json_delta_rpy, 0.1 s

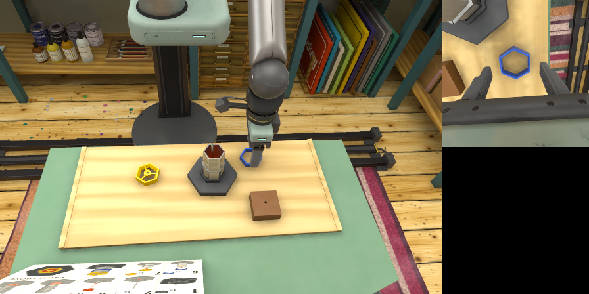R 565 235 789, 0 0 -100, -100 6 0, 73. Camera 1034 85 1401, -61 9 -78, 8 100 5

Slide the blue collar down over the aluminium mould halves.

{"arm": {"position": {"x": 0.0, "y": 0.3, "z": -6.5}, "grip": 0.59}}
